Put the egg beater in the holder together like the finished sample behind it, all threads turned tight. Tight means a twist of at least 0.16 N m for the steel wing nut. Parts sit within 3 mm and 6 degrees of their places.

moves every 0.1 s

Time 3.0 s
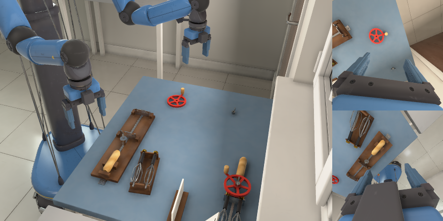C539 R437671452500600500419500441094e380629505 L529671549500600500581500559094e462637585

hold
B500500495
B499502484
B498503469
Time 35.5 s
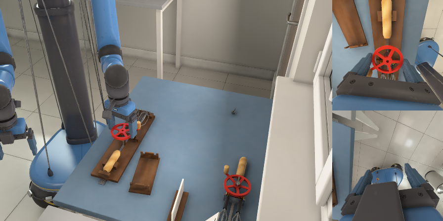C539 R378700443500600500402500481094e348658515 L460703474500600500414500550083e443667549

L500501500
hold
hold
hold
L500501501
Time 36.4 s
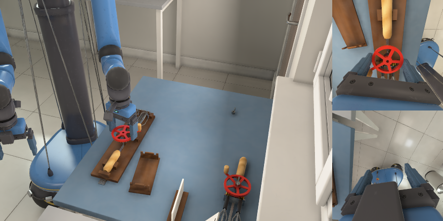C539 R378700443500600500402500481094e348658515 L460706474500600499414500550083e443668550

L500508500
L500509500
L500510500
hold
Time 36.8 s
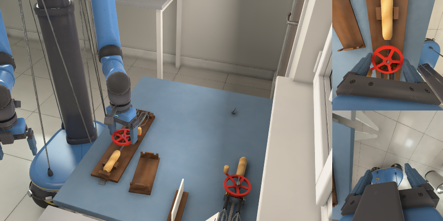C539 R378700443500600500402500481094e348658515 L460710474500600499414500550083e442668551

hold
L500500500
hold
L500500500500500500511
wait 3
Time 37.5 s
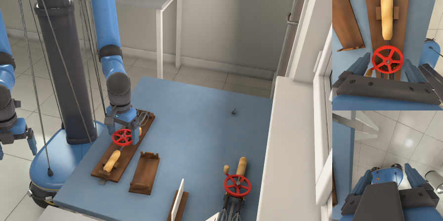C539 R378700443500600500402500481094e348658515 L460710474500600499414500550094e442668551

hold
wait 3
L500488500498500499500
L502476501496500499460
L512470505495499499460
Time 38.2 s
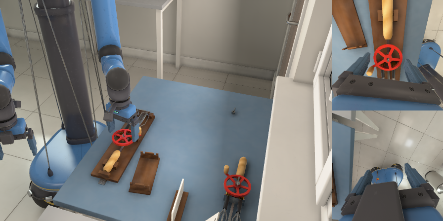C539 R378700443500600500402500481094e348658515 L461705474501600496414502550094e442668551

L525472510495499498460
L540485518498498499500
L552500524501497500500
L556508526503497500460
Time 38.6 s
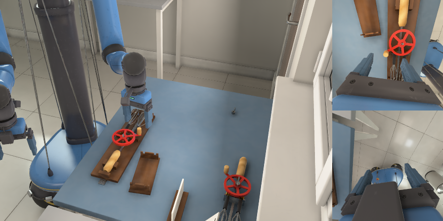C539 R378700443500600500402500481094e348658515 L477698481502600492412505547070e447669554

L556510526504497500460
L556509526505497501471
L556509526505497502500
L557508525503497501500
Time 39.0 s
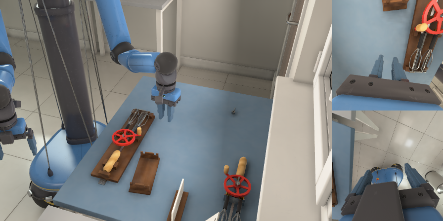C539 R378700443500600500402500481094e348658515 L502703493499600499410500544026e456667555

L557509525501497499500
L557509525500497499500
L557509525500497499500
L557509525500497499500
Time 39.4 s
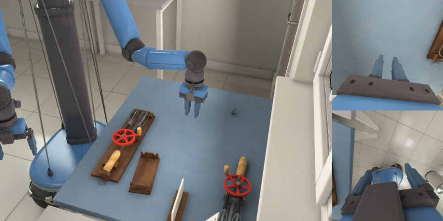C539 R378700443500600500402500481094e348658515 L527707504499600499408500539026e468663555

L557508525500497499500
L557508525501497499500
L557509524501497499500
L554508523500497499500
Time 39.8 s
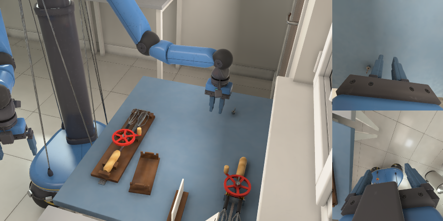C539 R378700443500600500402500481094e348658515 L552711515499600500406499535026e483655555

L549507521
L537506516500498499500
L523506509
L510504504
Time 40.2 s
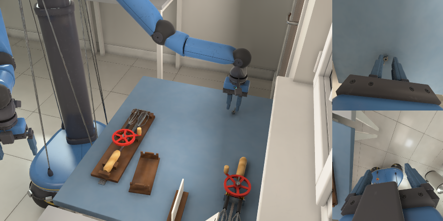C539 R378700443500600500402500481094e348658515 L568714522499600500405499532026e496644555

hold
hold
hold
hold
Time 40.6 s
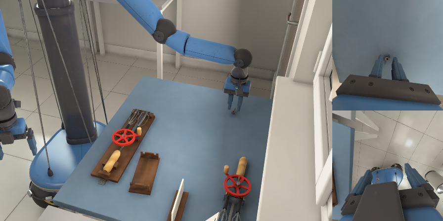C539 R378700443500600500402500481094e348658515 L569715522500600500405500532026e497644555

L502503503500508500500
L503506507500515500500
L501509506500511500500
L500510502
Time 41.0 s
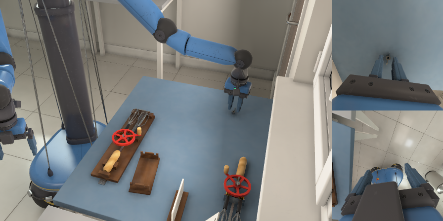C539 R378700443500600500402500481094e349658515 L570717524500600500411500545026e497643556

L500510500
L500510500
L499507500
hold
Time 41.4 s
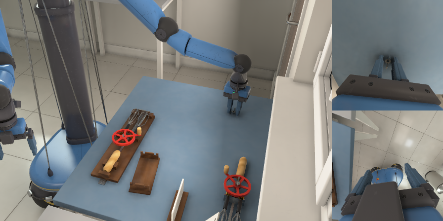C539 R378700443500600500402500481094e348658515 L569721524500600500411500546026e499642555

hold
L500499501500500500474
hold
hold
hold
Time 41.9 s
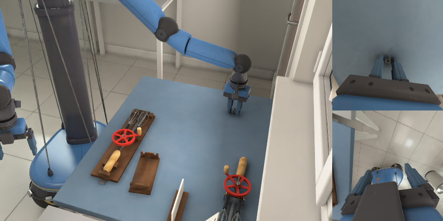C539 R378700443500600500402500481094e348658515 L570721524500600500411500546022e499642555

hold
hold
hold
hold
L499489499
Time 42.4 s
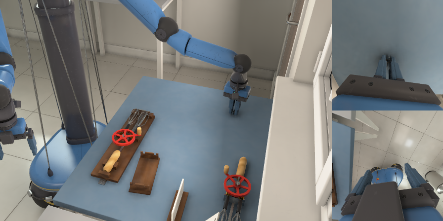C539 R378700443500600500402500481094e348658515 L569721524500600500411500546013e499642555

L495478497
L478478491500505500500
L460483483500510500500
L449487477500513500500
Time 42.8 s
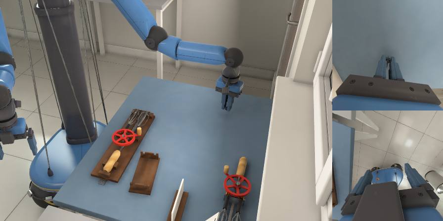C539 R378700443500600500402500481094e349658515 L558712519501600500416501554013e488652556

L445489475500514501500
L443491474500514501500
L443492474500514501500
L443491475500514501500
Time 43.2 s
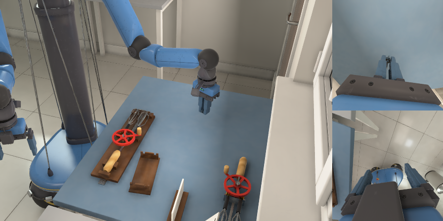C539 R378700443500600500402500481094e349658515 L533707508501600500429501571013e472662556

L443491474500514501500
L443491474500514501500
L443491474500514501500
L443491474499513500500
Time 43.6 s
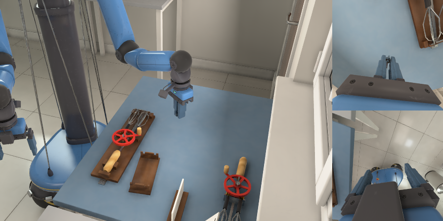C539 R378700443500600500402500481094e349658515 L509703496501600499445501584013e460666555

L443491473498513499500
L443491473497514498500
L444491473496514498500
L444491473495514499500
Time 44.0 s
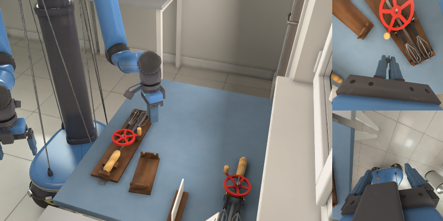C539 R378700443500600500402500481094e349658515 L484699485504600494464507593013e450669555

L444491473496514500500
L446494474498514500500
L451499477500513500500
L467508486503508502500
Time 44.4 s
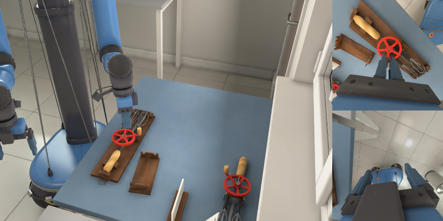C539 R378700443500600500402500481094e349658515 L462698474503600492483508598013e443668552

L485516495507503503500
L495514499506501502500
L499507500503500501500
L500503501
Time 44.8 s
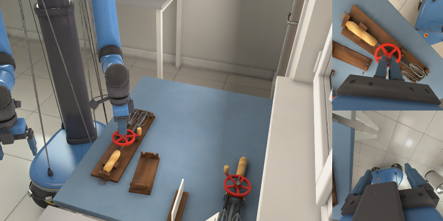C539 R378700443500600500402500481094e348658515 L460703474500600499483501599013e443667549

L500502501
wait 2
L500500500
hold
L500500500501500500500
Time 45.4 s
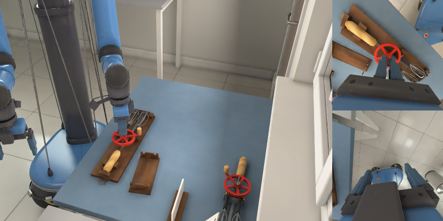C539 R378700443500600500402500481094e348658515 L460703474500600499483501599013e443667549

L500501500
L500503500
L501505500
L501505501
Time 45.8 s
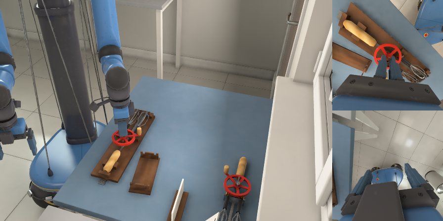C539 R378700443500600500402500481094e348658515 L460705474500600500483500599013e443667549

L500504501
L500504500
L500504500
L500503500500503500500
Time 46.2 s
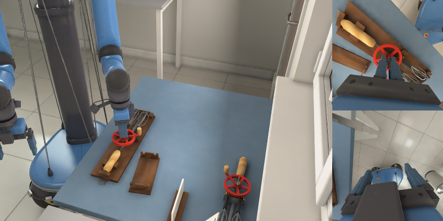C539 R378700443500600500402500481094e348658515 L460707474500600500484500599013e443667549

L500502500500522500500
L500502500500545500500
L500502500500556500500
L500502500501558500500
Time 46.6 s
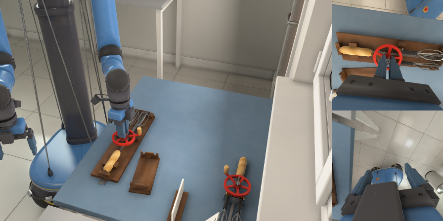C539 R378700443500600500402500481094e348658515 L460707474500600500548500588013e443667549

L500502500501559500500
L500502500500559501500
L500502500500559501500
L500502500500559500500
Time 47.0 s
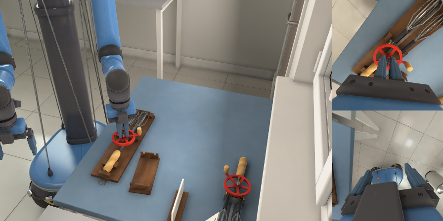C539 R378700443500600500402500481094e348658515 L460707474500600500598500518013e443667549

L500502500500559500500
L500502500500559500500
L500502500500558500500
L500502500500559500500
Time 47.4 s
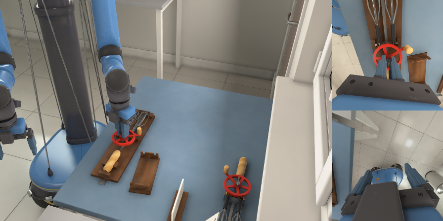C539 R378700443500600500402500481094e348658515 L460707474500600500576500435013e443667549

L500502500500559500500
L500502500500559500500
L500502500500559500500
L500502500500559501500
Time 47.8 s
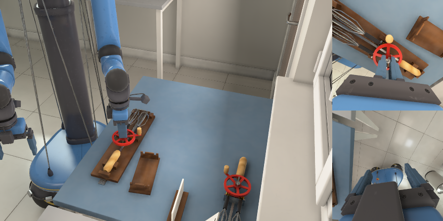C539 R378700443500600500402500481094e348658515 L460707474500600500497500400013e442667549

L500502500501559501500
L500502500500558500500
L500502500500558500500
L500502500500556500500
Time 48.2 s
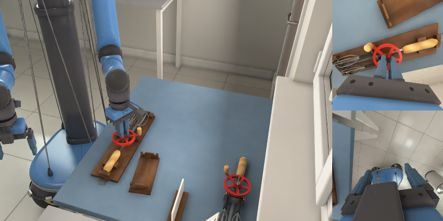C539 R378700443500600500402500481094e348658515 L460707474500600501421501438013e443667549

L500502500500537500500
L500502500500514500500
hold
hold
L500502500500501500526
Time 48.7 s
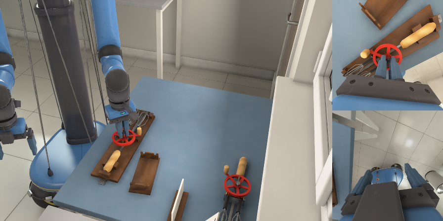C539 R378700443500600500402500481094e348658515 L460707474500600500410500457013e443667549

hold
hold
hold
hold
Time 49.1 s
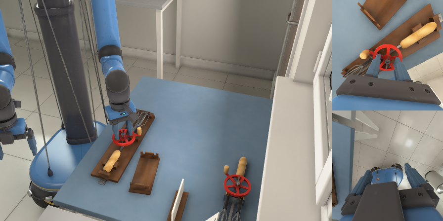C539 R378700443500600500402500481094e348658515 L460708474500600501409500458039e442668549

hold
L500499501500488500500
L500498500500465500500
L500498499500448500500
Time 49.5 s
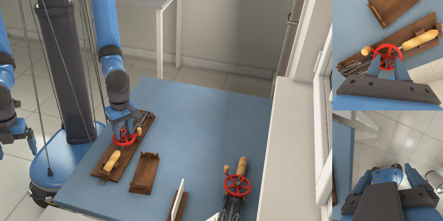C539 R378700443500600500402500481094e348658515 L460707474500600501422500437039e443668549

L500499500500442500500
L500500500500441500500
L500500500500441500500
L500499500500442499500
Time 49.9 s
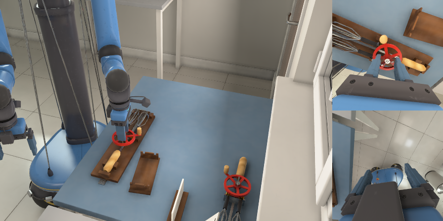C539 R378700443500600500402500481094e348658515 L460707474500600500500500400039e443667549

L500499501500442499500
L500500500500441500500
L500500500500441500500
L500500500500441500500
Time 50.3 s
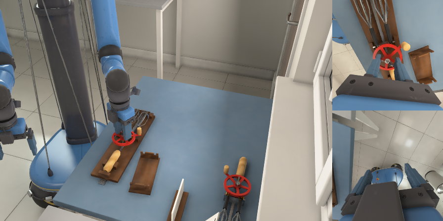C539 R378700443500600500402500481094e348658515 L460707474500600500578500438039e443667549

L500500501500442500500
L500500501500442500500
L500499500500441500500
L500499500500441500500
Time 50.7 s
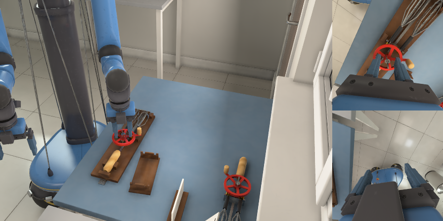C539 R378700443500600500402500481094e348658515 L460707474500600500597500522039e443667549

L500500500500442500500
L500500500500442500500
L500500500500441500500
L500499500500441500500
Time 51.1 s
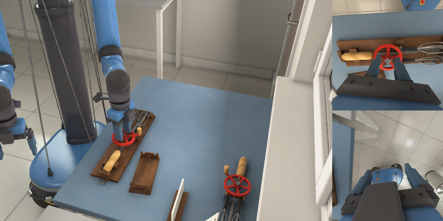C539 R378700443500600500402500481094e348658515 L460707474500600500543500590039e443667549

L499499500500442499500
L499500500500442499500
L500500500500441500500
L501500501500441500500
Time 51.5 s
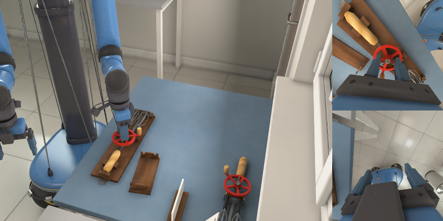C539 R378700443500600500402500481094e348658515 L460707474500600501457499590039e443667549

L500499501500441500500
L500500500500442500500
L500500500500442499500
L500500500500452499461
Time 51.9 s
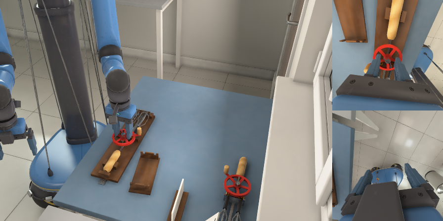C539 R378700443500600500402500481094e348658515 L460707474500600501403500523039e443667549

L499499500500476500500
L500499500500494500500
hold
L500500500
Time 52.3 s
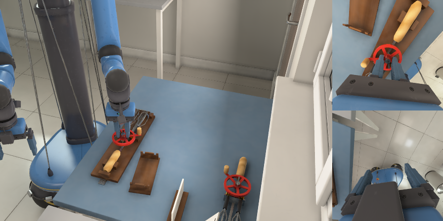C539 R378700443500600500402500481094e348658515 L460707474500600501400500501016e443667549

hold
hold
hold
L500500500500511500500
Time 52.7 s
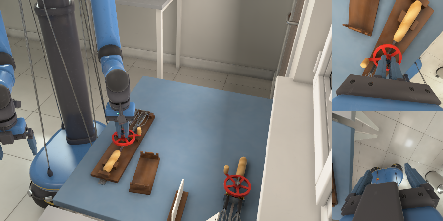C539 R378700443500600500402500481094e348658515 L460707474500600501400500504014e443667549

L500500500500535500500
L500500500500552500500
L500500500500558501500
L500500500500559501500
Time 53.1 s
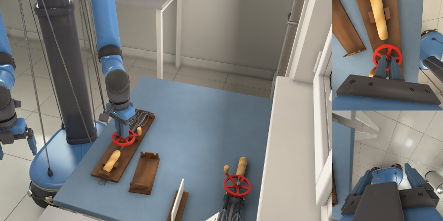C539 R378700443500600500402500481094e348658515 L460707474500600501431499573014e443667549

L500500500500558501500
L500500500500558501500
L500500500500559501500
L500500500500559500500
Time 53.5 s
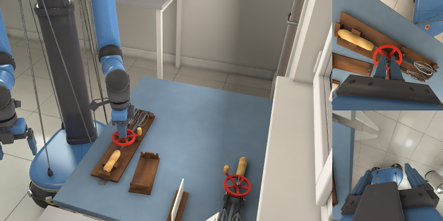C539 R378700443500600500402500481094e348658515 L460707474500600501514499599014e443667549

L500500500500559500500
L500500500500559500500
L500500500500559501500
L500500500501558500500
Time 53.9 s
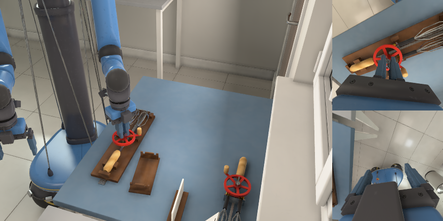C539 R378700443500600500402500481094e349658515 L460707474500600500586500551014e443668550

L500500500501559500500
L500500500500559500500
L500500500500559501500
L500500500500559500500
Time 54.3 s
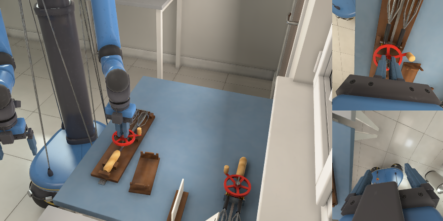C539 R378700443500600500402500481094e349658515 L460707474500600501594500465014e443667549

L500500500500559500500
L500500500500558500500
L500500500500558501500
L500500500501559501500
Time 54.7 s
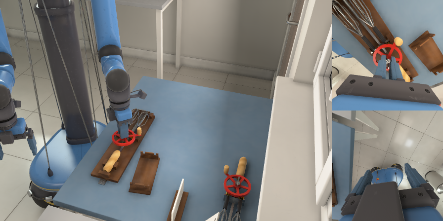C539 R378700443500600500402500481094e348658515 L460707474500600500531500405014e443668549

L500500500501559500500
L499500500500558500500
L499500500500559500500
L500500500500559501500
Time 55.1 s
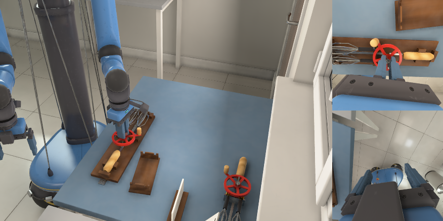C539 R378700443500600500402500481094e349658515 L460707474500600500445500417014e442667549

L500500501500559501500
L500500501500547500500
L500500501500524500500
hold
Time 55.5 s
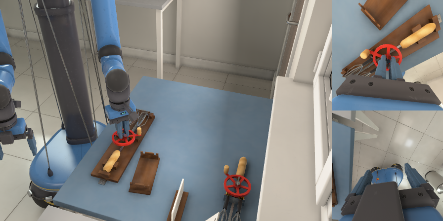C539 R378700443500600500402500481094e348658515 L460707474500600500409500458014e442668550

hold
L500500500501500500525
hold
hold
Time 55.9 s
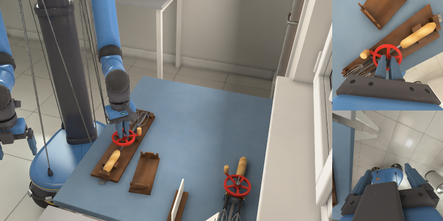C539 R378700443500600500402500481094e348658515 L460707474500600501409500458014e443667549

hold
hold
hold
L500499500500497500500
